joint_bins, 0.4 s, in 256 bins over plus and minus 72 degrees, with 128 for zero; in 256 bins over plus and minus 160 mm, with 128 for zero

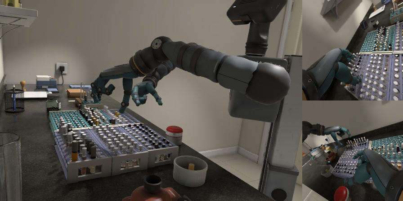R joints 109 16 -131 87 -145 -36 -49, 402 130 142, -61 64 -46, 70 71 5, 52, tips 15 2 124, 15 94 125, 6 44 74, -10 40 66, -22 39 59. L joints 44 94 -31 116 76 -54 27, 455 350 173, 25 0 -97, -97 5 -25, 67, tips 15 -4 125, 23 -88 126, 6 -85 125, -10 -40 66, -21 -39 60. Torso joints 731. Camera 153 969 332, 27 -94 -20, -95 -29 8

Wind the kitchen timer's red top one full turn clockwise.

123 117 118 116 110 105 122 141 128 128 128 128 128 128 128 128 128 128 128 128 128 128 128 131 132 129 142 169 125 86 108 128 116 128 128 133 129 128 134 128 128 128 128 128 128 128 128
